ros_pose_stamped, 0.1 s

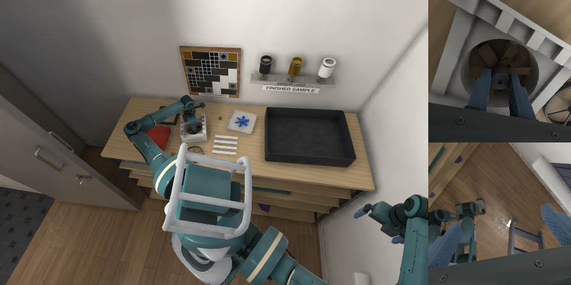R 362 -441 283, 0 0 -100, 0 -100 0, 110. L 380 486 55, 0 0 -100, -48 -88 0, 24. Base. Camera -67 -175 1055, 37 41 -84, 66 -75 -7
right_pose: {position: {x: 0.3616, y: -0.4415, z: 0.2828}, orientation: {x: -1.000, y: 0.001, z: 0.000, w: 0.000}}
right_gripper: {position: 0.1100}
left_pose: {position: {x: 0.3799, y: 0.4865, z: 0.0547}, orientation: {x: -0.969, y: 0.247, z: 0.001, w: 0.000}}
left_gripper: {position: 0.0238}
base: {forward: 0.0000, left: 0.0000, turn_left: 0.000}

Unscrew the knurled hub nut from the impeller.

right_pose: {position: {x: 0.3614, y: -0.4412, z: 0.2831}, orientation: {x: -1.000, y: 0.001, z: 0.000, w: 0.000}}
left_pose: {position: {x: 0.3797, y: 0.4864, z: 0.0536}, orientation: {x: -0.969, y: 0.247, z: 0.001, w: 0.000}}
left_gripper: {position: 0.0000}
base: {forward: -0.0001, left: 0.0002, turn_left: 0.000}
